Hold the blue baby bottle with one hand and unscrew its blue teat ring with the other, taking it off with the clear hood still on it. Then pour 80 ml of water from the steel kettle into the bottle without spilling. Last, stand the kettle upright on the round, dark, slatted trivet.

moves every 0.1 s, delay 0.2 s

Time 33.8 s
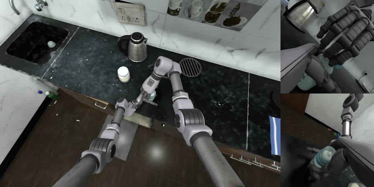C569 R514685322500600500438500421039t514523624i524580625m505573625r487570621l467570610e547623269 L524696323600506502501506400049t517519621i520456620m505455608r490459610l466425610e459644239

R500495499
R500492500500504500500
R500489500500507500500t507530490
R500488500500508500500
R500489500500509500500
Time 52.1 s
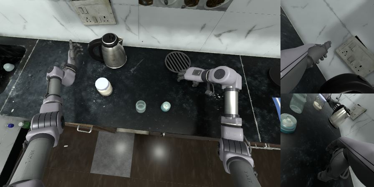C569 R570667327509598515413500549075t515502624i525592626m505592625r485592622l463591609e593638235 L412656382577497564564498423000t564405579i524419605m505416611r486421605l467431591e410625261

L510500501
L517500500
L521500500
L524500501
L526499503
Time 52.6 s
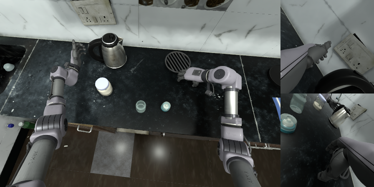C569 R570667327509598515413500549075t515502624i525592626m505592625r485592622l463591609e593638235 L417656382577497564564498423000t564405579i524419605m505416611r486421605l467431591e412628259

L524499504
L522500503
L519500501
L516500499
L513500496
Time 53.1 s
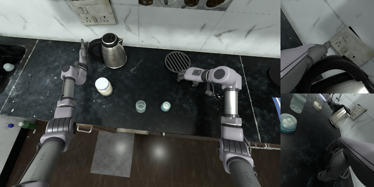C569 R570667327509598515413500549075t515502624i525592626m505592625r485592622l463591609e592638235 L430656383577497564564498423000t564405579i524419605m505416611r486421605l467431591e419633257

L510500494
L507500492
L506500493t499499500
L505500495
L504500496l500501500
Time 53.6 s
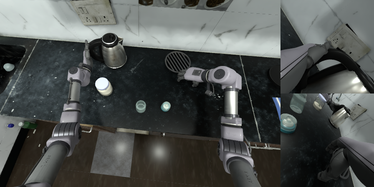C569 R570667327509598515413500549075t515502624i525592626m505592625r485592622l463591609e593638235 L436655380577497564564498423000t564405579i524419605m505416611r486421605l467431591e424638252

Lt501500501
Lt501501501
hold
hold
hold
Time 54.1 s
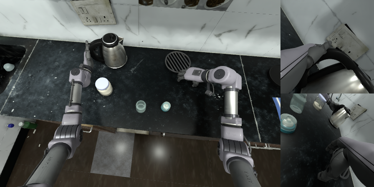C569 R570667327509598515413500549075t515502624i525592626m505592625r485592622l463591609e593638235 L437655379577497564564498423000t565405580i524419605m505416611r486421605l467431591e425640250

Li499505503m500506503r501505503l501504503
hold
Li499510497m500511496r501510496
Li499510496m500511496r501510496
Li499510496m500511496r501510496
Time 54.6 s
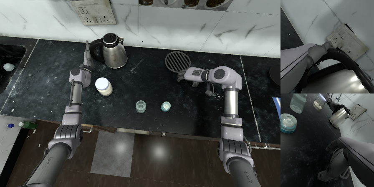C569 R570667327509598515413500549075t515502624i525592626m505592625r485592622l463591609e593638235 L437655379577497564564498423000t565405580i524424607m505421613r486426608l468435594e425640250

Li499509495m500510495r501509495
Li499508495m500509494r501509495l500501500
Li499508495m500509494r501508494l500502501
Li499507494m500508494r501508494
Li500507494m500508493r501507493l501503501
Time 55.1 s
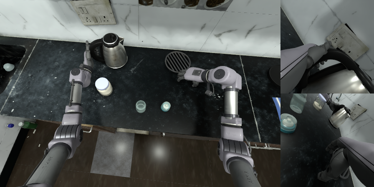C569 R570667327509598515413500549075t515502624i525592626m505592625r485592622l463591609e593638235 L437655379577497564564498423000t565405580i522439599m505438604r488441599l468436594e425640250

Li500507494m500507493r500507493
Li500506493m500507493r500506493
Li500505493m500506492r500506493
Li500505493m500506492r500505493l500501501
Li500504493m500505492r500504492
